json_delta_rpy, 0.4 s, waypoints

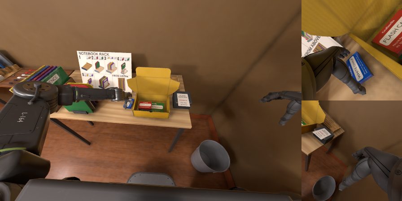R 364 -437 296, 0 0 -100, 100 0 0, 81, tips 13 -10 103, 18 89 104, 3 90 105, -11 90 102, -24 88 86. L 598 194 22, 1 7 -100, -99 15 0, 81, tips 13 19 99, 18 -98 99, 3 -99 100, -10 -98 97, -24 -96 80. Base. Head 3 50. Camera 130 3 606, 64 3 -76, 5 -100 0

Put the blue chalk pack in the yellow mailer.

{"right": {"position": {"x": 0.3, "y": 0.1, "z": 0.0}}, "left": {"position": {"x": -0.3, "y": -2.0, "z": -11.4}, "thumb": {"thumb_x": -0.1, "thumb_y": 0.1, "thumb_z": -0.2}, "middle": {"middle_x": 0.0, "middle_y": -0.1, "middle_z": 0.0}, "ring": {"ring_x": 0.0, "ring_y": -0.1, "ring_z": 0.0}, "little": {"little_x": -0.2, "little_y": -0.9, "little_z": -0.1}}, "base": {"forward": 0.1, "left": -0.3, "turn_left": 0.0}}
